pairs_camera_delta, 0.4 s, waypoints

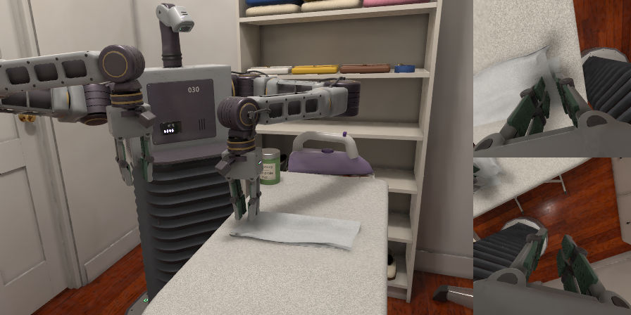R -218 33 791, 4 96 28, -88 17 -44, 30. L 25 123 867, 9 96 27, -93 -1 36, 21. Camera 1283, -4 -96 -28

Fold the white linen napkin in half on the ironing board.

R: position x=+1 y=+0 z=+0 | L: position x=+30 y=+15 z=-10 rotation rx=+1.0 ry=-0.3 rz=+2.2 grip=-1
